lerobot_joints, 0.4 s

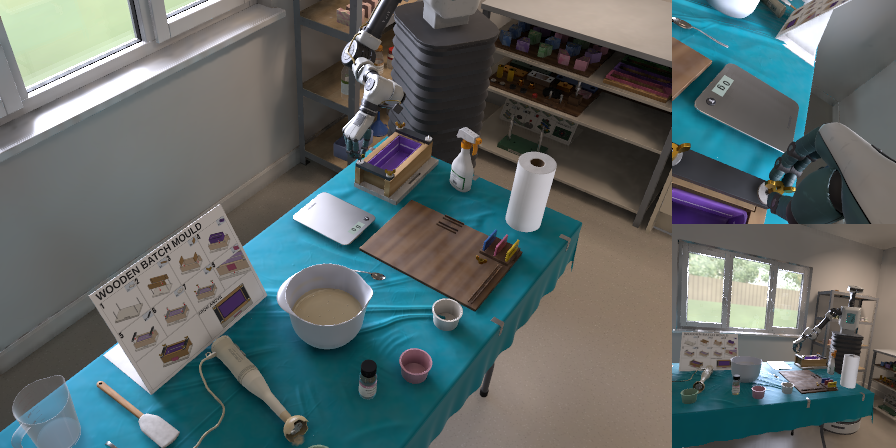R joints 3 36 97 3 -83 69, 423 -507 131, 3 3 -100, 43 -90 -2, 8, tips 15 33 125, 24 56 125, 7 57 125, -10 42 58, -21 41 52. Torso joints 407. Base. Camera 2084 -1157 1434, -70 24 -67, 32 95 0
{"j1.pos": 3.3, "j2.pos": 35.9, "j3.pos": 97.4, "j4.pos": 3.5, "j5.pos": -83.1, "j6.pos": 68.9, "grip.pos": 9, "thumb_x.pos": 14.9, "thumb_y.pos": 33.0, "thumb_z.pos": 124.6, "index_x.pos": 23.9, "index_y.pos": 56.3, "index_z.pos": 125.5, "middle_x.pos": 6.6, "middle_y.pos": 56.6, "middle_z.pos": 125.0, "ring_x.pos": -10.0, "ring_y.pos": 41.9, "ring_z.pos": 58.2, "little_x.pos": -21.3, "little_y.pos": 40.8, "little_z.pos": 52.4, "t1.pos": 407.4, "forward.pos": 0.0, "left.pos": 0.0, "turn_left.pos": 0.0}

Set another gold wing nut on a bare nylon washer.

{"j1.pos": 3.0, "j2.pos": 35.9, "j3.pos": 96.7, "j4.pos": 4.1, "j5.pos": -82.1, "j6.pos": 69.1, "grip.pos": 0, "thumb_x.pos": 14.2, "thumb_y.pos": 39.8, "thumb_z.pos": 123.2, "index_x.pos": 23.5, "index_y.pos": 54.4, "index_z.pos": 124.9, "middle_x.pos": 6.3, "middle_y.pos": 52.2, "middle_z.pos": 122.9, "ring_x.pos": -10.2, "ring_y.pos": 42.0, "ring_z.pos": 58.3, "little_x.pos": -21.5, "little_y.pos": 41.3, "little_z.pos": 52.0, "t1.pos": 407.4, "forward.pos": 0.2, "left.pos": 0.1, "turn_left.pos": 0.0}
